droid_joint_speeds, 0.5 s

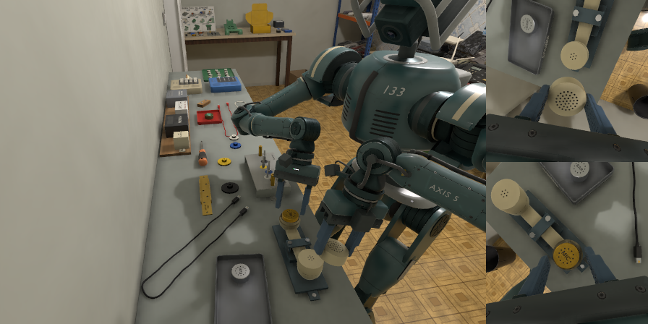R joints 60 22 -76 127 -131 94 54, 350 13 93, 31 26 -92, 64 -77 0, 58. L joints 79 62 -74 133 74 -92 143, 392 219 157, 29 -1 -96, -92 28 -28, 57. Torso joints 367. Base. Camera 740 518 629, -38 -76 -53, -89 45 -1

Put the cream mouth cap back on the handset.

[0.20, 0.35, 0.28, 0.18, 0.38, 0.19, 0.26, 0.48, 0.03, -0.44, -0.05, -0.10, 0.09, -0.17, 0.24, 0.57, 0.002, 0.000, 0.000, 0.000]
